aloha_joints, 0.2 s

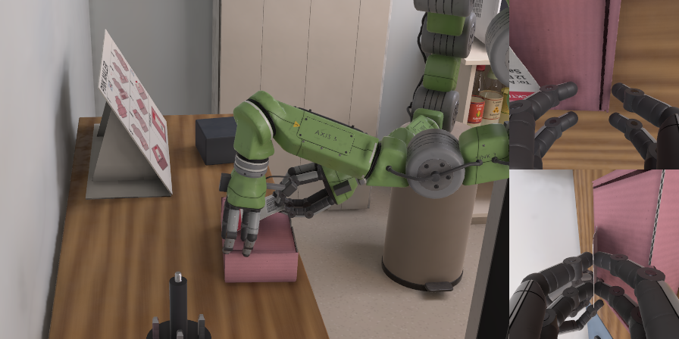R joints -61 -41 41 102 -35 -84 -88, 419 -2 118, 91 -2 -42, -42 1 -91, 0, tips 18 -7 146, 18 6 146, -18 6 147, -18 -7 146. L joints -15 -18 77 47 40 -122 -34, 514 86 82, 14 -1 -99, 2 100 -1, 35, tips 18 25 146, 18 -25 146, -18 -26 147, -18 25 146. Torso joints 689. Base. Camera 625 1356 866, -10 -89 -45, -100 9 3
[-0.264, -0.319, 1.348, 0.827, 0.707, -2.127, -0.598, 0.27, 0.018, 0.025, 0.146, 0.018, -0.025, 0.146, -0.018, -0.026, 0.147, -0.018, 0.025, 0.146, -1.070, -0.721, 0.709, 1.773, -0.606, -1.464, -1.536, 0.00, 0.018, -0.007, 0.146, 0.018, 0.006, 0.146, -0.018, 0.006, 0.147, -0.018, -0.007, 0.146, 0.689, 0.000, 0.000, 0.000]

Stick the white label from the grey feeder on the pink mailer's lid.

[-0.268, -0.319, 1.337, 0.829, 0.691, -2.117, -0.602, 0.27, 0.018, 0.025, 0.146, 0.018, -0.025, 0.148, -0.018, -0.026, 0.146, -0.018, 0.025, 0.146, -1.049, -0.723, 0.718, 1.788, -0.635, -1.431, -1.577, 0.00, 0.018, -0.004, 0.145, 0.018, 0.002, 0.145, -0.018, 0.002, 0.145, -0.018, -0.003, 0.144, 0.689, 0.000, 0.000, 0.000]
